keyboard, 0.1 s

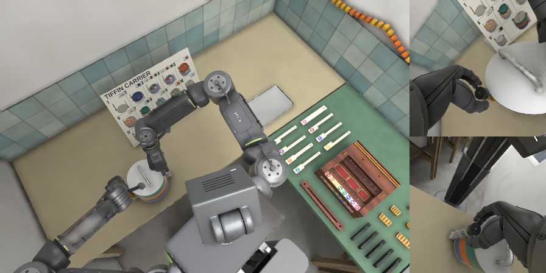R -167 1056 308, -4 99 12, 35 12 -93, 37, tips 13 14 105, 20 63 105, 5 64 105, -8 34 55, -18 33 50. L -307 1056 209, 7 99 -9, 62 -12 -78, 36, tips 13 -15 104, 20 -63 105, 5 -64 105, -8 -33 56, -18 -33 50. Base. Camera 2026, 0 93 37, 100 0 0

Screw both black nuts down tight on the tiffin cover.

R> x9 thumb 0 3 0 index 0 -3 0 middle 0 -3 0 L> x8 thumb 0 -4 0 index 0 3 0 middle 0 3 0
